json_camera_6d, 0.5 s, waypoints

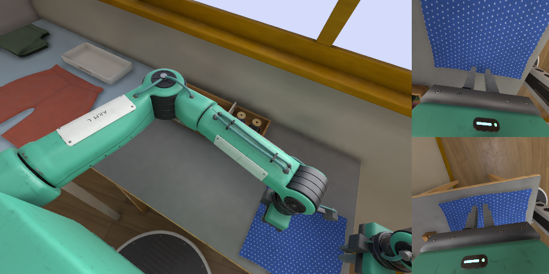R 365 306 496, -6 55 83, -50 71 -50, 14. L 178 219 546, -7 56 83, -51 69 -51, 22. Base. Camera 609, 6 -56 -83
{"right": {"position": [0.365, 0.306, 0.496], "rotation": [0.867, 0.441, -0.233, -0.496, 0.707, -0.504], "gripper": 0.014}, "left": {"position": [0.178, 0.219, 0.546], "rotation": [0.858, 0.456, -0.238, -0.510, 0.694, -0.509], "gripper": 0.022}, "base": [0.000, 0.000, 0.000]}

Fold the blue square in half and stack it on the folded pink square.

{"right": {"position": [0.356, 0.334, 0.525], "rotation": [0.853, 0.460, -0.246, -0.518, 0.695, -0.499], "gripper": 0.028}, "left": {"position": [0.172, 0.239, 0.574], "rotation": [0.844, 0.474, -0.250, -0.532, 0.681, -0.504], "gripper": 0.028}, "base": [0.000, 0.000, 0.000]}
